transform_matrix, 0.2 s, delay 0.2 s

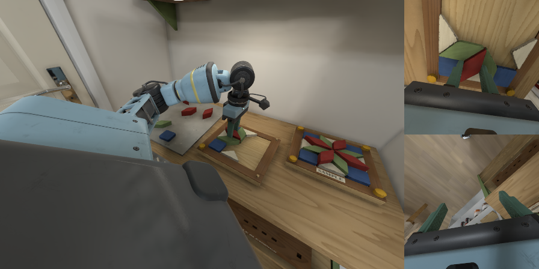R 412 -132 1062, 0 0 -100, 0 100 0, 110. L 452 434 872, 1 0 -100, -86 -51 -1, 35. Base. Head 68 39. Camera 181 80 1202, 29 72 -63, 93 -37 0
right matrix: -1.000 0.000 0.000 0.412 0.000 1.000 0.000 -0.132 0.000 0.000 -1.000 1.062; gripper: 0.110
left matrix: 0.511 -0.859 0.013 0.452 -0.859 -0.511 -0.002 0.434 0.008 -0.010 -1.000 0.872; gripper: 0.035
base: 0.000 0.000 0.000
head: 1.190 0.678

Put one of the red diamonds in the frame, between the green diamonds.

left gripper: 0.045
head: 1.188 0.677
